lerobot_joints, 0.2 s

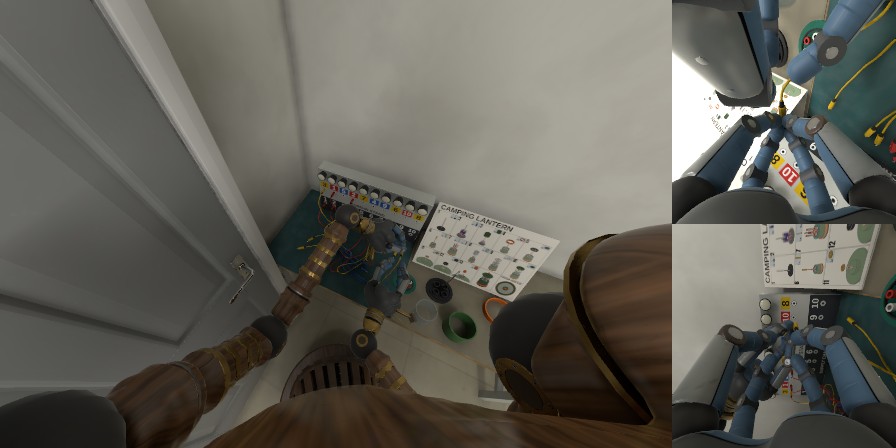R joints -13 -40 -14 117 -105 -64 -32, 407 -288 194, 78 -62 0, 44 55 -71, 36, tips 0 -28 179, 27 0 179, 0 28 179, -27 0 179. L joints -26 19 -18 91 45 -80 -27, 490 -338 184, -15 -73 -66, -32 67 -67, 0, tips 0 9 180, 13 -3 181, 0 -9 179, -10 0 180. Torso joints 511. Base. Head -10 54. Camera 104 -15 946, 57 -10 -81, -18 -98 0
{"right_j1.pos": -12.6, "right_j2.pos": -39.7, "right_j3.pos": -13.9, "right_j4.pos": 117.0, "right_j5.pos": -105.0, "right_j6.pos": -64.2, "right_j7.pos": -31.8, "right_grip.pos": 18, "right_thumb_x.pos": 0.0, "right_thumb_y.pos": -27.7, "right_thumb_z.pos": 178.9, "right_index_x.pos": 27.3, "right_index_y.pos": -0.3, "right_index_z.pos": 178.6, "right_middle_x.pos": 0.0, "right_middle_y.pos": 27.8, "right_middle_z.pos": 178.8, "right_ring_x.pos": -27.4, "right_ring_y.pos": -0.3, "right_ring_z.pos": 178.8, "left_j1.pos": -25.5, "left_j2.pos": 18.8, "left_j3.pos": -18.1, "left_j4.pos": 90.9, "left_j5.pos": 45.4, "left_j6.pos": -79.7, "left_j7.pos": -27.0, "left_grip.pos": 0, "left_thumb_x.pos": 0.0, "left_thumb_y.pos": 9.4, "left_thumb_z.pos": 180.0, "left_index_x.pos": 12.8, "left_index_y.pos": -3.3, "left_index_z.pos": 180.9, "left_middle_x.pos": 0.3, "left_middle_y.pos": -9.2, "left_middle_z.pos": 179.2, "left_ring_x.pos": -9.8, "left_ring_y.pos": -0.1, "left_ring_z.pos": 180.2, "t1.pos": 511.1, "forward.pos": 0.0, "left.pos": 0.0, "turn_left.pos": 0.0, "pan.pos": -10.5, "tilt.pos": 54.3}

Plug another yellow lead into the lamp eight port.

{"right_j1.pos": -13.8, "right_j2.pos": -40.5, "right_j3.pos": -11.2, "right_j4.pos": 117.8, "right_j5.pos": -103.9, "right_j6.pos": -60.9, "right_j7.pos": -31.5, "right_grip.pos": 18, "right_thumb_x.pos": 0.0, "right_thumb_y.pos": -27.5, "right_thumb_z.pos": 178.8, "right_index_x.pos": 27.4, "right_index_y.pos": -0.3, "right_index_z.pos": 178.6, "right_middle_x.pos": 0.0, "right_middle_y.pos": 27.6, "right_middle_z.pos": 179.1, "right_ring_x.pos": -27.1, "right_ring_y.pos": -0.3, "right_ring_z.pos": 178.8, "left_j1.pos": -25.6, "left_j2.pos": 18.9, "left_j3.pos": -18.1, "left_j4.pos": 90.9, "left_j5.pos": 45.4, "left_j6.pos": -79.7, "left_j7.pos": -27.0, "left_grip.pos": 0, "left_thumb_x.pos": 0.0, "left_thumb_y.pos": -9.0, "left_thumb_z.pos": 168.7, "left_index_x.pos": -13.6, "left_index_y.pos": 0.2, "left_index_z.pos": 163.7, "left_middle_x.pos": 0.3, "left_middle_y.pos": 13.9, "left_middle_z.pos": 164.1, "left_ring_x.pos": 15.8, "left_ring_y.pos": -0.3, "left_ring_z.pos": 163.0, "t1.pos": 511.1, "forward.pos": 0.1, "left.pos": -0.1, "turn_left.pos": 0.0, "pan.pos": -10.4, "tilt.pos": 54.2}
